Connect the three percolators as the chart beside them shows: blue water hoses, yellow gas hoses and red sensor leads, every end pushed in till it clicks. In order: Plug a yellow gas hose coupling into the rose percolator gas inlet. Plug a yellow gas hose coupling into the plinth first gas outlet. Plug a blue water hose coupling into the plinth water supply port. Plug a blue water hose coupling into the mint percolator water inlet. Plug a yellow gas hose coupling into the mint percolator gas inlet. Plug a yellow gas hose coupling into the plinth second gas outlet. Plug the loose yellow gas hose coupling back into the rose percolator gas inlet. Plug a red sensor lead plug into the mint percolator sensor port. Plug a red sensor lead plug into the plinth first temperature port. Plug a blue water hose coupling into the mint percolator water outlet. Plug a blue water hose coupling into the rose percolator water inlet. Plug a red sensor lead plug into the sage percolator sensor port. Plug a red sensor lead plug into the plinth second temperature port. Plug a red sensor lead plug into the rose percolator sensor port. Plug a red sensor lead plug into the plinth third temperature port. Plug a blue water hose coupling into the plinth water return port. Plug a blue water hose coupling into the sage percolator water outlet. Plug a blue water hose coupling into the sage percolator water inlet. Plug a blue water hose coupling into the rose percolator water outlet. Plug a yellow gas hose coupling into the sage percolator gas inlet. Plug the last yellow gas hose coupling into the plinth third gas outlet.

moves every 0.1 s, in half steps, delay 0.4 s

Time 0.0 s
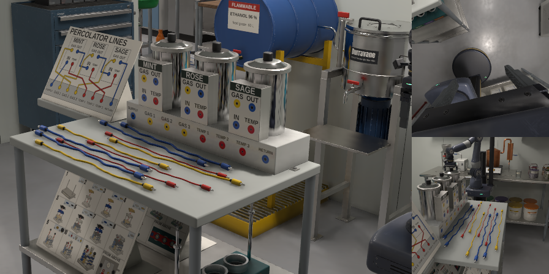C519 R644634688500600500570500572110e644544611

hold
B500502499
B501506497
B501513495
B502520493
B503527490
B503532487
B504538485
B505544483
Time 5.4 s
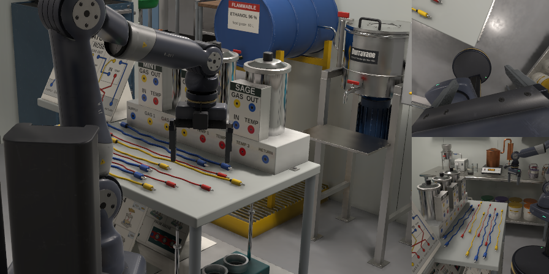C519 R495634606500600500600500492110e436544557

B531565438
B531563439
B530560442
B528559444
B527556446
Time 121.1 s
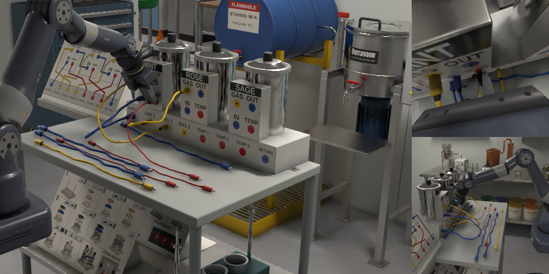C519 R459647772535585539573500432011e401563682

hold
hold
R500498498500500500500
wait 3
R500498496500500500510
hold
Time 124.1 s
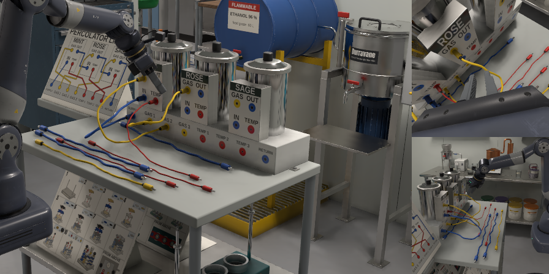C519 R472627726552584512520501402021e393549656

R532552434500536500500
R532554436500536500500
R532554436500538500500
R530554436500536500500
R530554438500536500500
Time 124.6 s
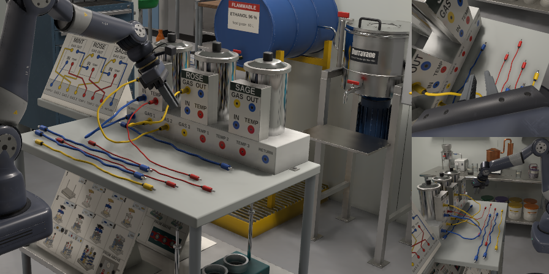C519 R482636707553585493486501401021e398551657

R530558438500538500500
R527558446500534500500
R521560457500528500500
R514556469500522500500
R507544482500514500500
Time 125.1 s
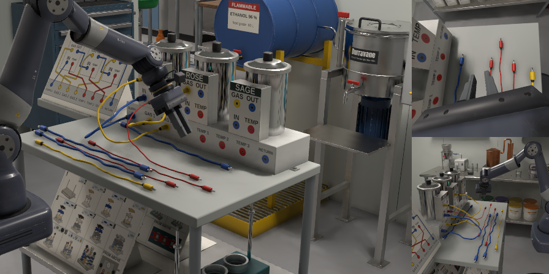C519 R491651690546585475452501412021e410556661

R503526490500508500500
hold
hold
R498498500
hold
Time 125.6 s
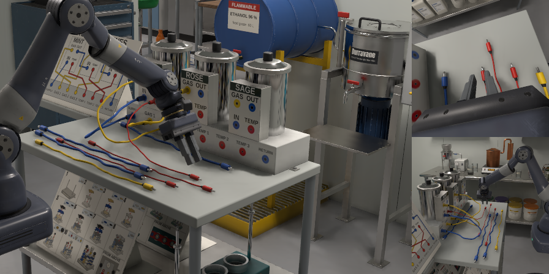C519 R495666681540585466434500425021e419562664

hold
hold
R498500500
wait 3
R498506498
R500514498500502500500
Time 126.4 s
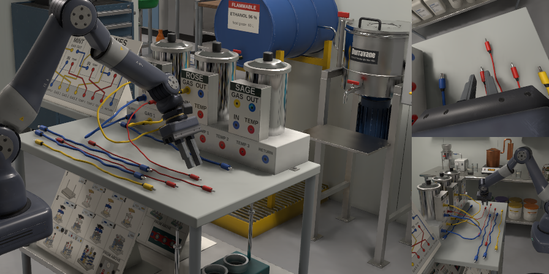C519 R495666681539585465434500425021e419562664

R500524498
R500528498500502500500
R500524498
R500516500
R498508500
R498506498
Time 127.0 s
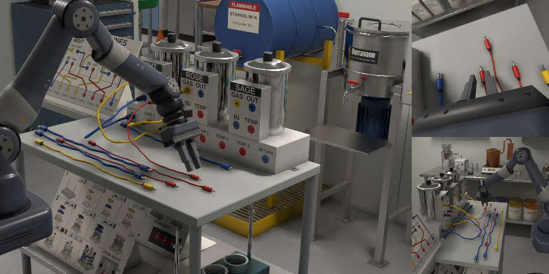C519 R495670681539585465433500426021e422565666

hold
hold
R500498500500500500479
hold
hold
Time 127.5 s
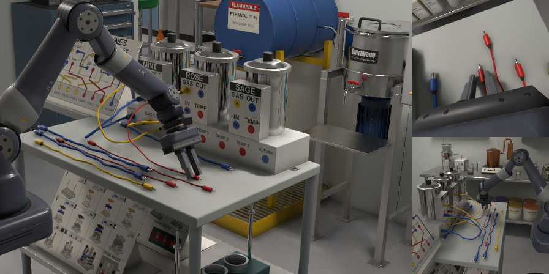C519 R495674681539585465432500426021e423566667

hold
R498498498
R496492500
R496482502
R494474504502494498500
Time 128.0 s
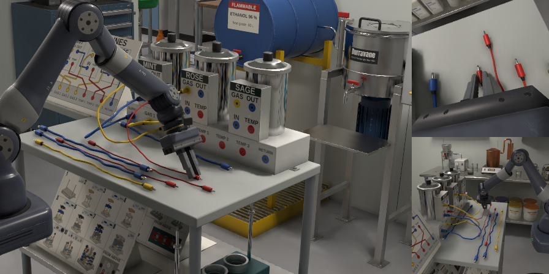C519 R495674681539585464432500426011e423566667

R490468507502486498500
R487472509502478498500
R485476513504470498500
R485480515506466498500
R485484513506464498500
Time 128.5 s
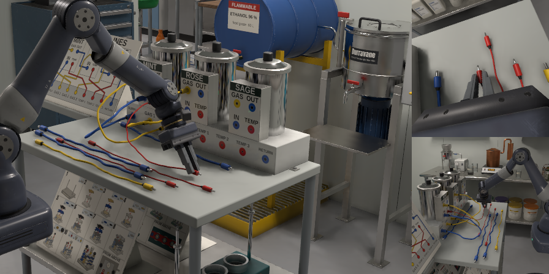C519 R494669682541585467436501423011e419563665

R485484513506462498500
R485484513506464498500
R485486515508464498500
R485490515508464498500
R483490517506464500500
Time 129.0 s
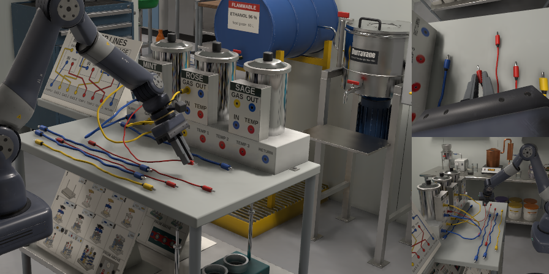C519 R490664686551585486464506407011e411556659

R481492517506462500500
R481494517506462500500
R481496515506464502500
R483494517506464502500
R483494517506464502500
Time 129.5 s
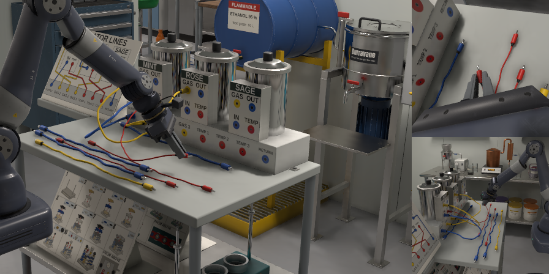C519 R486661691553584510498512401011e405552653

R483496517506464502500
R483498517506464502500
R483500517506462502500
R483502517506462504500
R481504519506462504500
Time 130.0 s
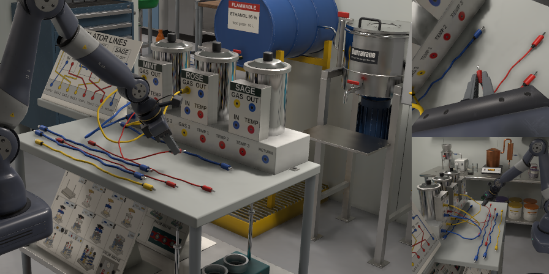C519 R481660695545584531531518407011e404550649

R483504519506462504500
R489508525504466502500
R500512532504474502500
R515514551502482502500
R534512566500490502500
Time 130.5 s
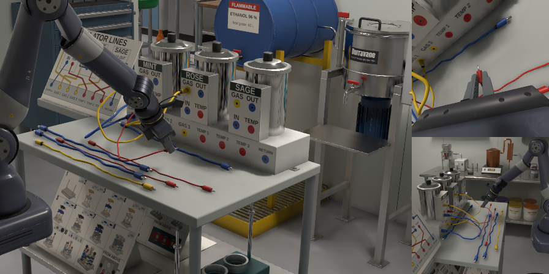C519 R476661701528582549560524424011e407552648

R540510574500496500500
R541506576
R532504558
R518502537
R507500518
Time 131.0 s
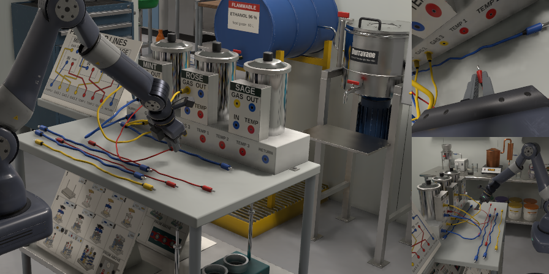C519 R482665716520582554571526434011e417558656

R502498506
hold
hold
R508498508
R519498517
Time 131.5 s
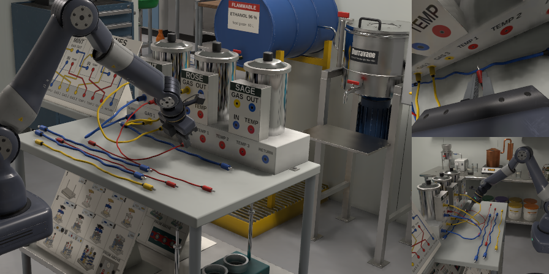C519 R487666725520582554571526434011e421562661

R528498526
R532496532
R530496528
R523498521
R517498517
R513498515
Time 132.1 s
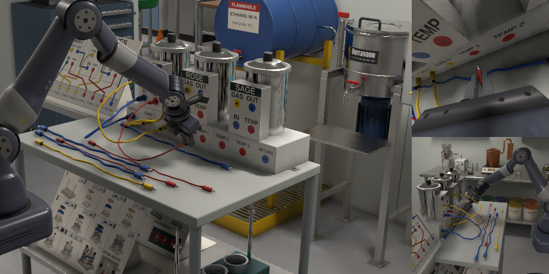C519 R492665730520582554571526434011e424566664

R517496515
R517496515
R519496515
R515496513
R512496507
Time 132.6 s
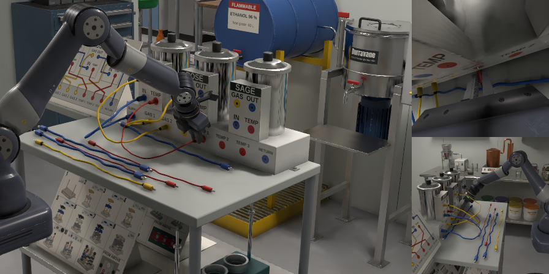C519 R497665735519582554571526434011e428570667

R508496506
R504496502
R502496498
hold
R502494498502500498500
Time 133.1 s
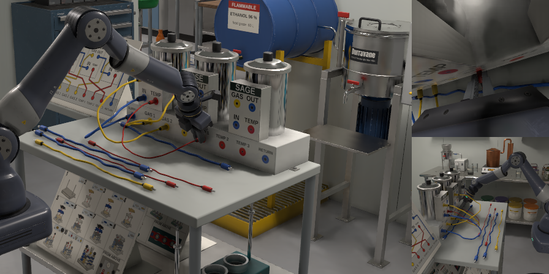C519 R497665736518583553571527434011e428570667

hold
hold
R500498498500500500500
hold
hold
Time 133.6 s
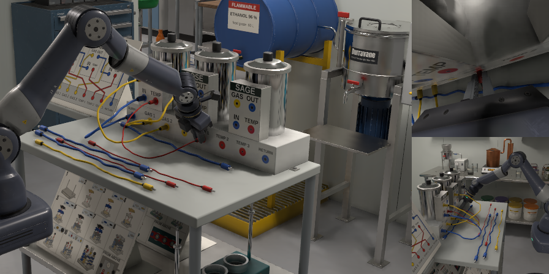C519 R497665736519582554571527435011e428570667

hold
R500498498500500500510
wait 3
R496496496
R495486488502500498500
R493472478
R486456465
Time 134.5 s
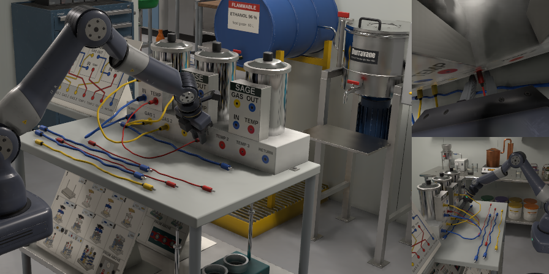C519 R498665736519582554571527435021e428570667

R479440455
R477426447
R477420445500502500500
R483420451498504500500
R492428460498508500500
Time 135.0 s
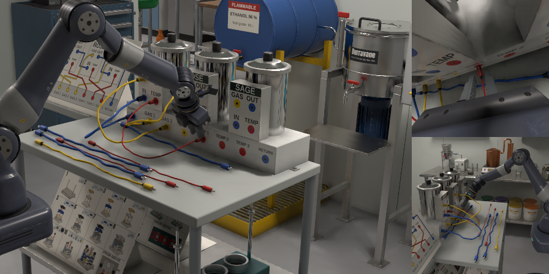C519 R495657729520582554571526435021e422563661

R504452470498516498500
R513478477498524498507
R519500483496530498500
R523514483494536496500
R525520482494538496500
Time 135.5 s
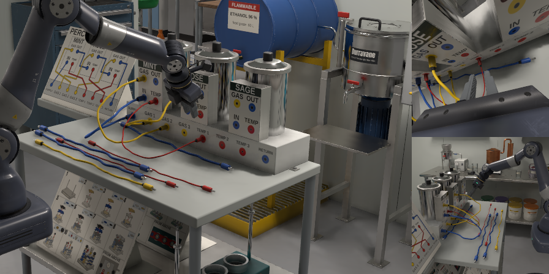C519 R492638717524582552566525430021e410554652

R525520482494536496500
R523522485494536496500
R523522485494538496500
R523520483494538498500
R523520483494538498500
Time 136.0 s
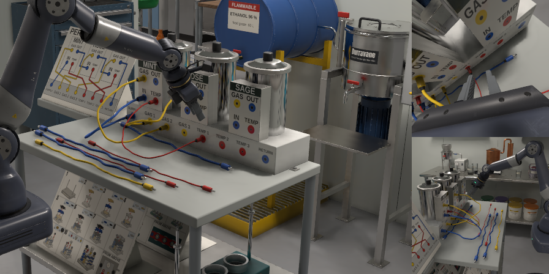C519 R498641713541583537541520411028e410554653

R523522481494538498500
R521520483494536498500
R523520483494536500500
R523522483494538500500
R523520483494538500500
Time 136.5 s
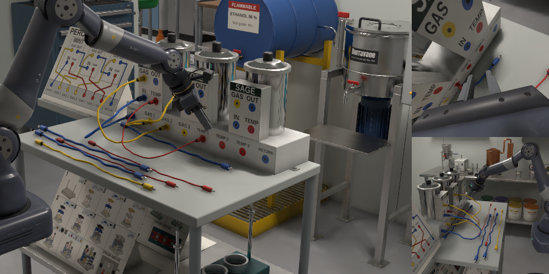C519 R505647708552584515507513401028e413557659

R521522483494538500500
R519524485494536502500
R517526485494536502500
R517528487494536502500
R515530489494536502500
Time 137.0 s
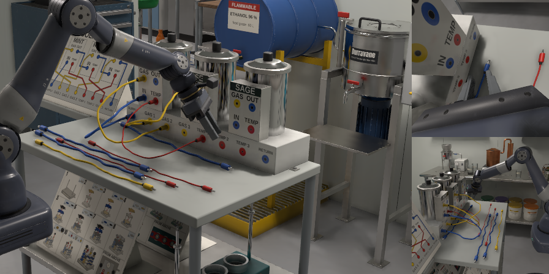C519 R511654704552585492472507404028e420564666

R511534489494532502500
R508532492496524502500
R504528494498514500500
R502518496500508500500
R500508498
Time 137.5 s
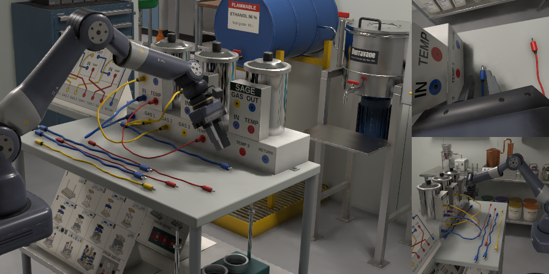C519 R516662701544585471442501418028e429575673

hold
hold
R498504502500504500497
R500512504500510500500
R500522504500514500500
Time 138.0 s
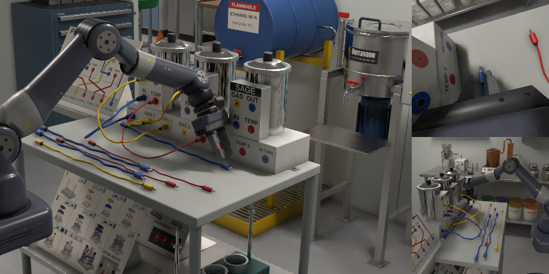C519 R517666700540585467436500423028e432579675

R500528502500512500500
R500524502500506500500
R498516500
R498508498
R498506498
